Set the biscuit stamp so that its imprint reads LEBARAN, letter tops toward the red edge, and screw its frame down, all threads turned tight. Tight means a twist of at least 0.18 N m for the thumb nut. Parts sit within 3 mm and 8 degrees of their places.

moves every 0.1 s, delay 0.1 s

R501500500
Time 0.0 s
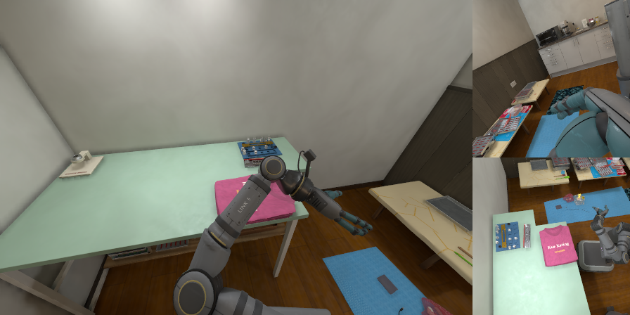C536 R568586313591537517516506401081t513490603i518589604m503590605e478610279

Rm500499500
Ri498500500m500484499
Ri496500500m500463488
Ri496500500m501453468
Ri497500500m502464463
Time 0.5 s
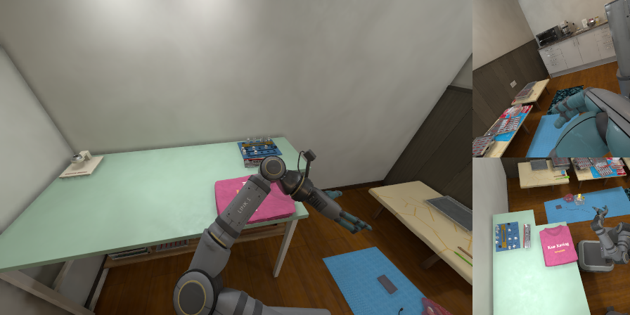C536 R568586313591537517516506401069t513490603i515589604m504553593e478610279

Rm501484473
Rm501496488
Rm500498494
Rm500500496
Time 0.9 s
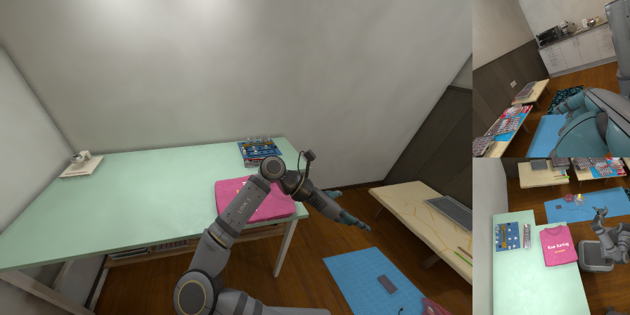C536 R568586313591537517516506401061t513489603i513589604m505537566e478610279

R501498501m500500497
R501492501e500492500
R501485501e500484500
R502477500e500477500
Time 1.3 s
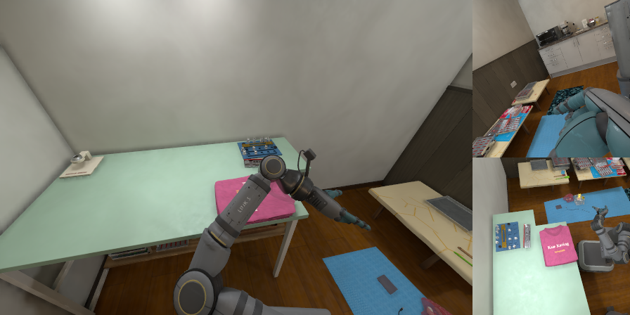C536 R568584313591537517516506401061t513489603i513589604m505537563e479608279

R502472500e501474501
R501473500e501476501
R501478500e500479501
R501478500e500479500
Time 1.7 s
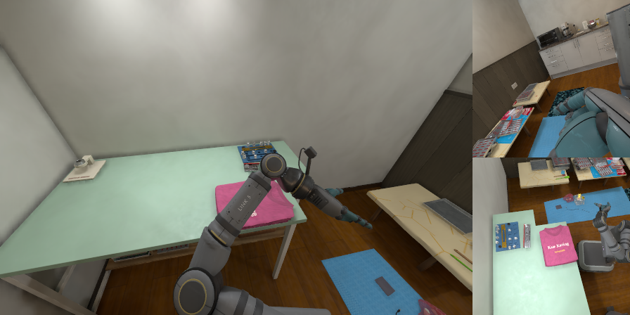C536 R571582316591537516515506401061t513489603i513589604m505537563e481607283

R501478501e500478500
R501478501e500478500
R501479500e500479500
R502479500e500479500
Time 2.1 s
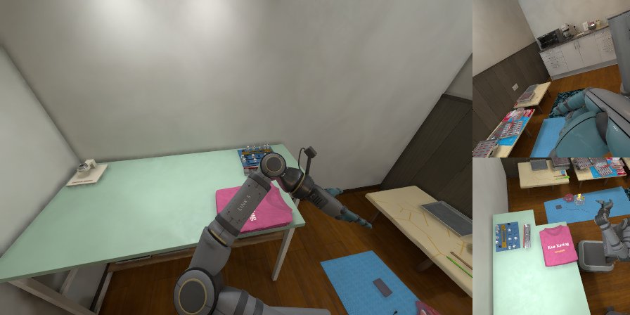C536 R570579316591537517515506401061t513489603i513589604m505537563e481604283

R501480500e500480500
R501480501e500479500
R501480501e500479500
R502482500e499481499
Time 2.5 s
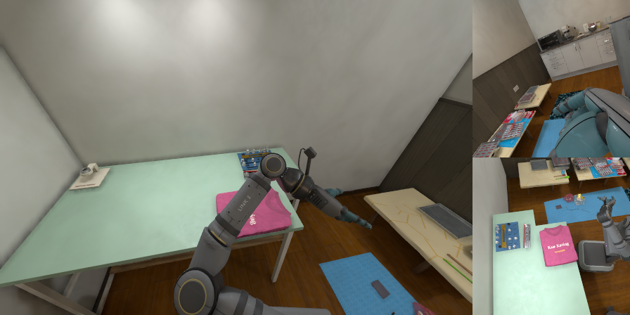C536 R567583318591537516514506401061t513489603i513589604m505537563e477607286

R502489500e499486499
hold
hold
hold
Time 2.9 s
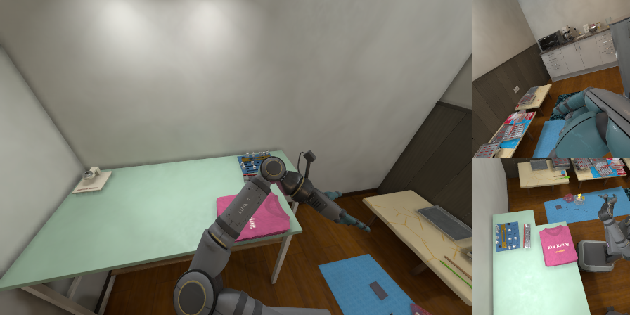C536 R570587314591537516515506401061t513489603i513589604m505537563e480611281

hold
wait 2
R503500501498500501500
R508503502495500503500
R515507503490501506500
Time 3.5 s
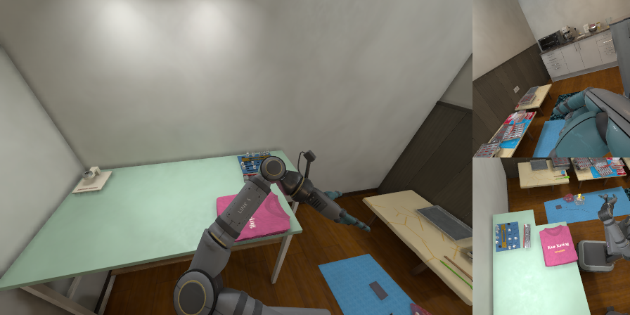C536 R570587314591538516515506401061t513489603i513589604m505537563e480611281

R523512504484501509500e508485512
R529517505478501513500e512477515
R535522505474500517500e516472518
R539528505471498522500e521468520
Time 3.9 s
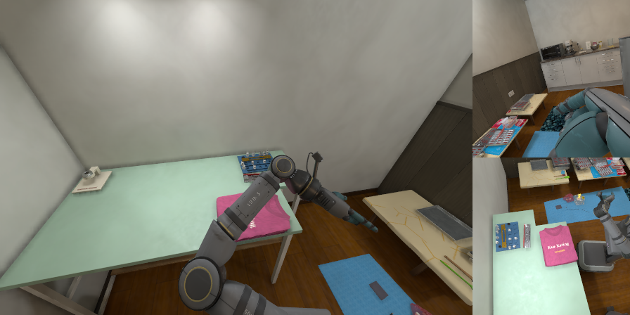C536 R579592315585552504514485402061t513489603i513589604m505537563e484602288

R541534506468495526500e527465521
R541540506466492531500e532462520
R539543507466488535500e538458517
R536546509468483538500e543456513
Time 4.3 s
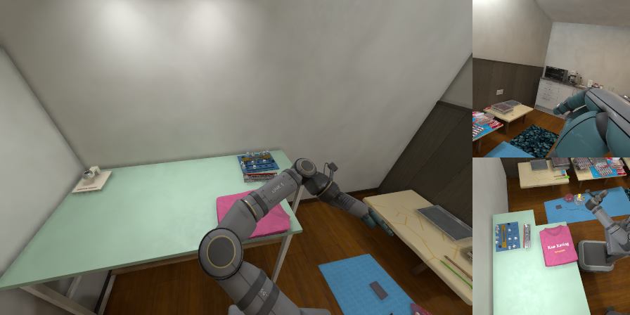C536 R591604316566573484527457414061t513489603i513589604m505537563e492592294

R530545512471478540500e548455507
R523542517474473541500e551455499
R516535523478468540500e554456491
R510525529484463538500e555458483
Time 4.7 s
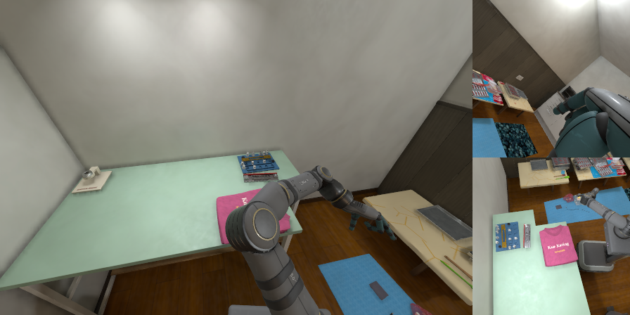C536 R602622319531588464570453446061t513489603i513589604m505537563e510576297

R505514534490460535500e554460474
R500506534497458532500e553464466
R495501531503460529500e548470461
R489498525508464525500e540476458
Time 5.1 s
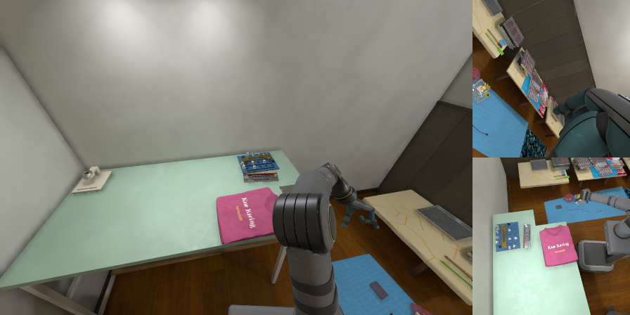C536 R603629331508590458599489495061t513489603i513589604m505537563e530561289

R484497519512469521500e530482459
R480495515514474518500e521486460
R479491512515477514500e513490463
R480486511515480509500e506492466
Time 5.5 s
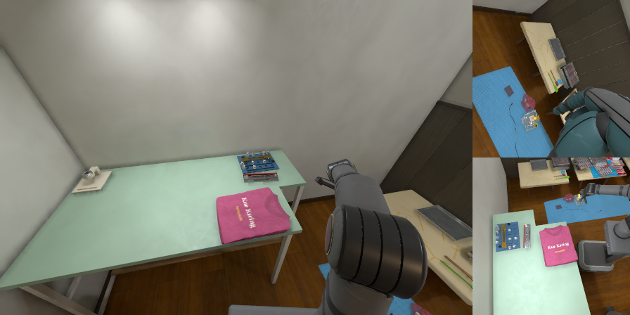C536 R597628339497596471592514537061t513489603i513589604m505537563e542554275

R481483510514482505500
R482482509513484502500
R484482507511486500500
R486484506509489498500e491499481
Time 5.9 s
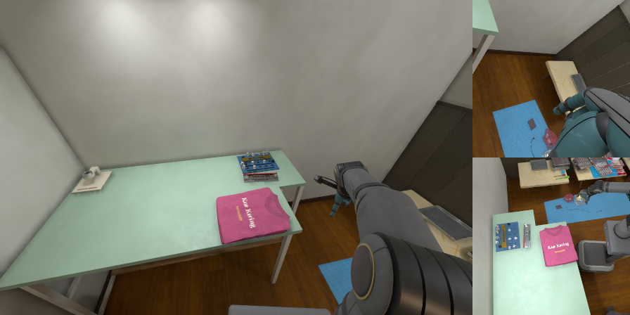C536 R590623344494599488578512561061t513489603i513589604m505537563e543551263

R489486505507491497500e489500486
R492490504506493497500e489500490
R493492503504494498500e493500492
R496495502503497499500e495500495
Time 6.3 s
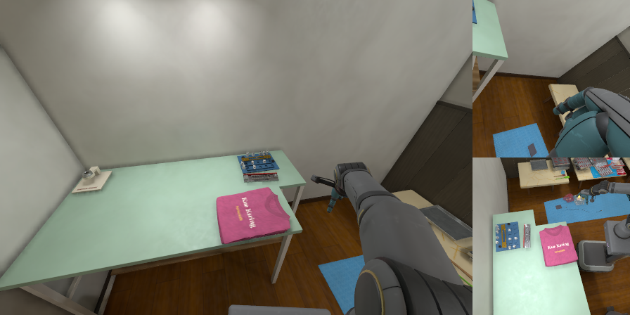C536 R585617346499600499569502572061t513489603i513589604m505537563e539551256

hold
hold
hold
hold
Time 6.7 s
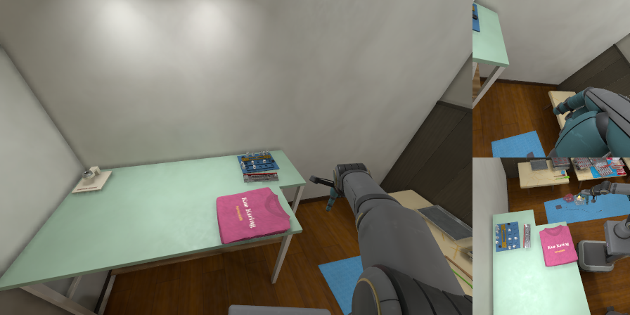C536 R584616346500600500568500574061t513489603i513589604m505537563e538551255

hold
B505502503
B516505508
B529509515
B540513522
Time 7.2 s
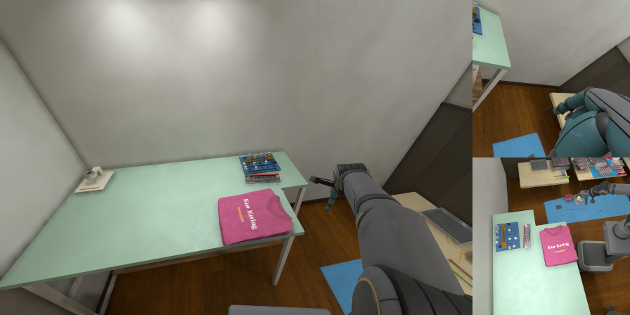C536 R582616351500600501567500574061t513489603i513589604m505537563e537551260

B550517528
B557520531
B560521532
B560521533
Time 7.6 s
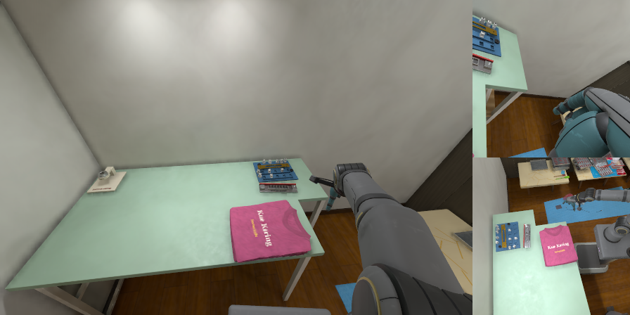C536 R582619358500600500565500576061t513489603i513589604m505537563e539554266

B557519532
B551517528
B543515523
B532511518
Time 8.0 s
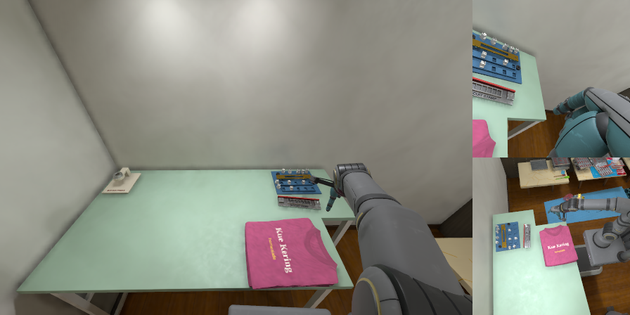C536 R579616353500600500566500575061t513489603i513589604m505537563e535551260

B520506511
B509502504
B509500500
B519500500
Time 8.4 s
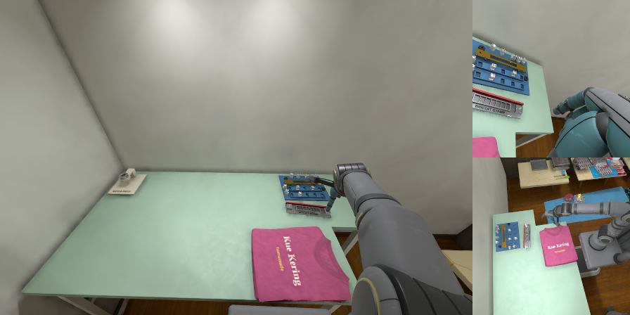C536 R586616348500600500567500574061t513489603i513589604m505537563e540551256

B533500500
B544500500
B553500499
B560500500
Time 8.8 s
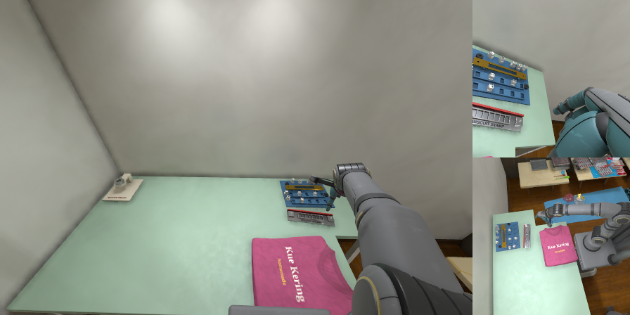C536 R585616354500600500567500574061t513489603i513589604m505537563e540551262

B564500500
B566500500
B564500499
B559500500
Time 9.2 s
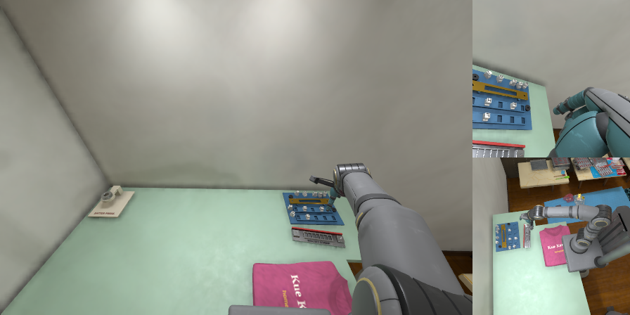C537 R583616353500600500567500574061t513489603i513589604m505537563e538551261

B552500500
B544500500
B533500499
B521500500
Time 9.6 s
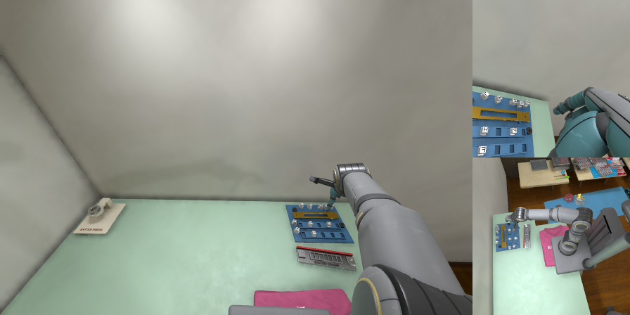C535 R587617350500600500568500573061t513489603i513589604m505537563e541552258

hold
hold
hold
hold
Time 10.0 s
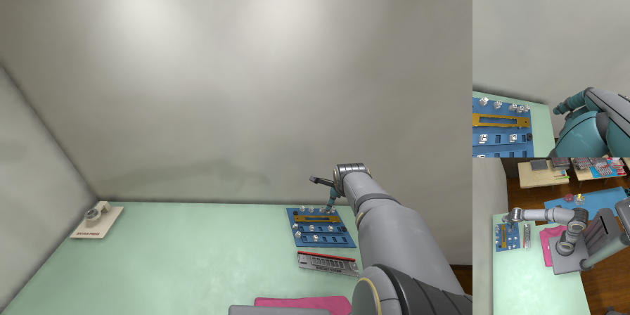C535 R586616349500600500567500574061t513489603i513589604m505537563e541551257

hold
hold
hold
Re506500498
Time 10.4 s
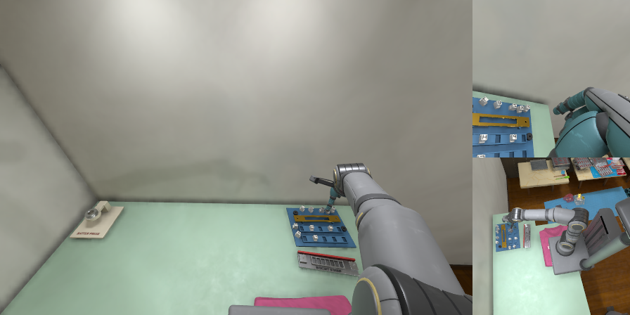C535 R583616352500600500567500574061t513489603i513589604m505537563e538551261

hold
Re509500496
hold
Re510500496
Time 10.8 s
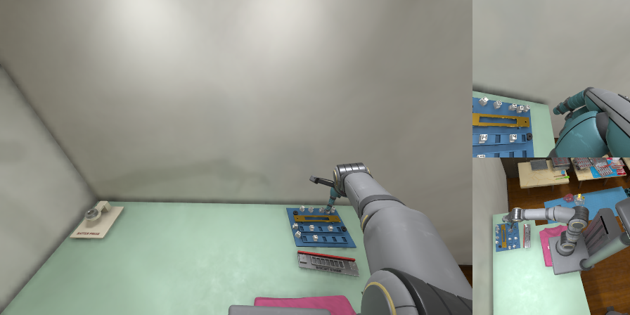C535 R583616353500600500567500574061t513489603i513589604m505537563e540551260

hold
Re511501496
hold
Re512502496
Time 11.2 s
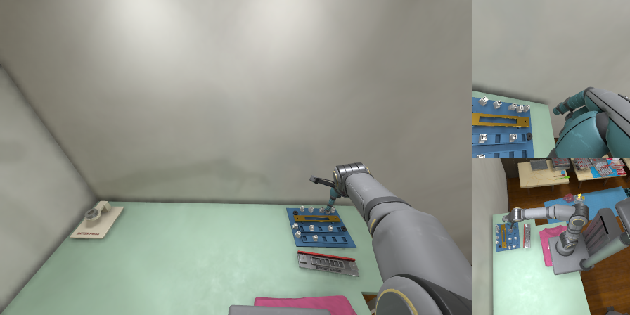C535 R583616353500600500567500574061t513489603i513589604m505537563e544551258

R501505502502496499500t500506501i500495501
R500513505506490497500t500511501i500489501
R500523508510485494500t500512501i500488501
R500531512511483493500t500513500i500487500
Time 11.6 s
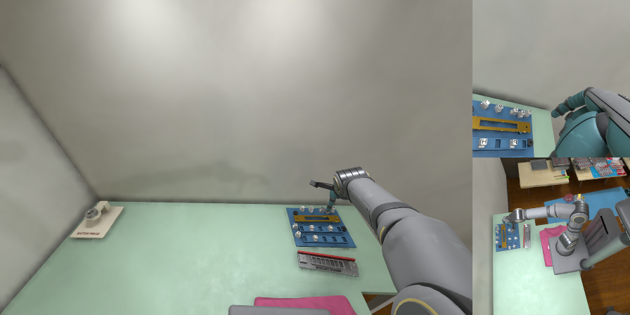C535 R583620354503600507559493581046t513499605i513579605m505537563e546552257

R500538514510483493500t500512500i500487500
R500542516510484493500t500512500i500488500
R501545517510484492500t500505500i500496500e482502548
R500546518510484491500t501514498i501488498m500500498e467509567
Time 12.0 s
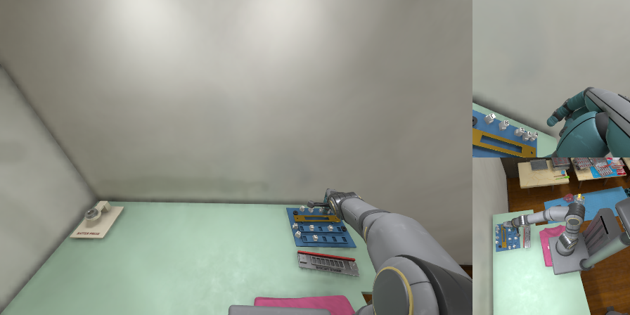C535 R583635360510597521539476589026t513512605i513565605m505537563e543551268

R498547519510482491500t500501500i500497500m500500499e458522581
R500548519510483490500t500502500e463536585
R501550518510483490500i499503501m500500501e476547580
R501549518510484489500
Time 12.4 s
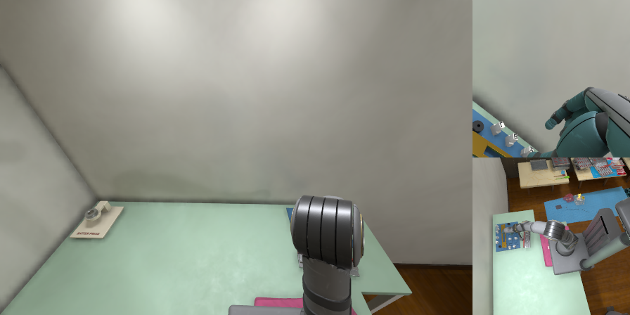C535 R583653367516592536515462591021t513516604i513562605m505537562e530563298

R500545516510484489500
R500539513509484488500
R500529509507487490500
R500516505504493494500
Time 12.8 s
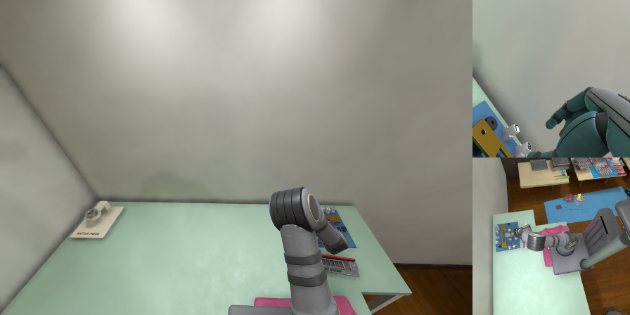C535 R587668369520585549491452587021t513516604i513563605m505537562e534581312

R500505502502497498500
hold
hold
R500500500
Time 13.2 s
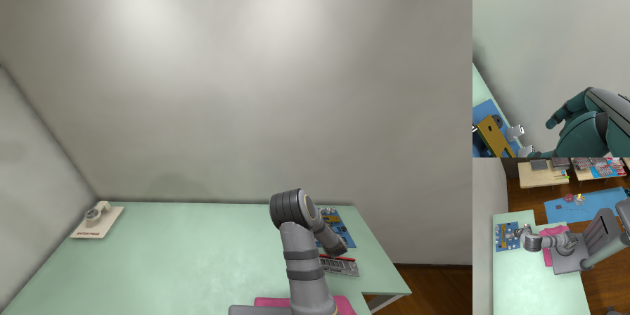C535 R583670373520583551487450586021t513516604i513563605m505537562e531583317

hold
B501499500
B505494500
B508491500
B507493500
hold
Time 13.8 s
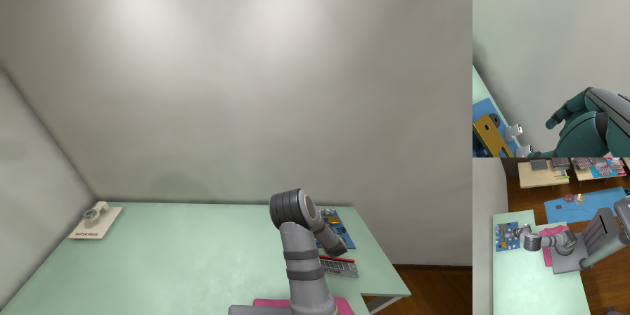C535 R588669370521583551488450586021t513516604i513563605m505537562e535582314

hold
hold
hold
hold
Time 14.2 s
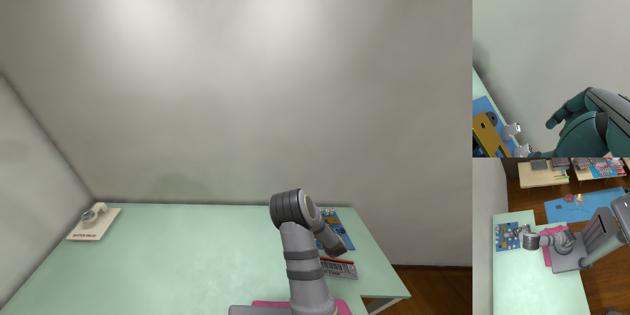C535 R587669369521583551488450586021t513516604i513563605m505537562e534582313

R501501507495494499500
R501502514489489498500
R502504519486485497500
R502504522485484498500
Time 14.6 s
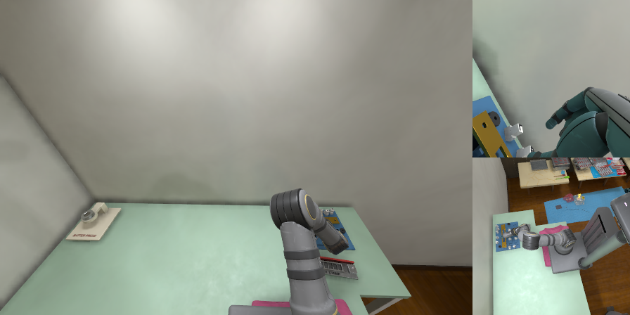C535 R587670372518587545480458589021t513516604i513563605m505537562e536583314

R502505524486484498500
R502505527486484499500
R502506527486484499500
R502507526486483500500e516526512
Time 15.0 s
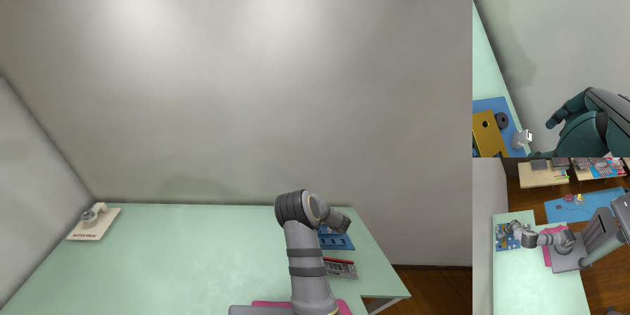C535 R588672381512594532460475588021t513516604i513563605m505537562e540588317

R502508523487483500500
R502508520487483501500
R502509516488483501500
R501510511488483502500
